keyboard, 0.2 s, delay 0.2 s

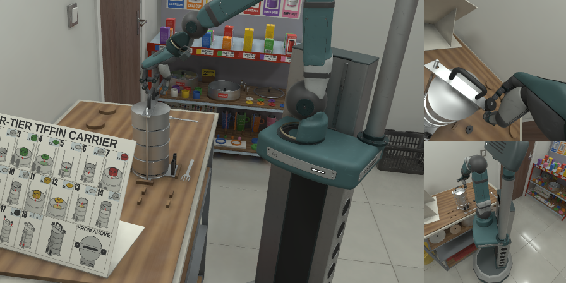R -143 472 1273, 1 100 7, -99 0 16, 18, tips 15 23 124, 15 70 126, 7 44 74. Base. Camera 1620, 3 45 90, 100 -6 0

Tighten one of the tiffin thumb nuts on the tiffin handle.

> r1 i4 q4 x18 thumb 0 2 0 index 0 -2 -1
